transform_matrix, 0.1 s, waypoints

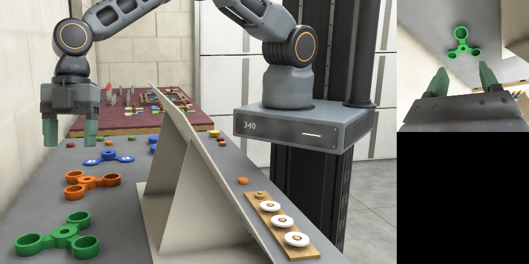R 651 -165 178, 22 15 -96, -58 81 -1, 63. Base. Camera 1021 425 360, -77 -59 -25, -61 79 -1
matrix: -0.781 -0.585 0.220 0.651 -0.566 0.811 0.148 -0.165 -0.265 -0.009 -0.964 0.178; gripper: 0.063
base: 0.000 0.000 0.000

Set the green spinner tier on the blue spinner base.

matrix: -0.778 -0.586 0.226 0.650 -0.564 0.810 0.158 -0.166 -0.276 -0.005 -0.961 0.179
base: 0.034 0.001 0.084
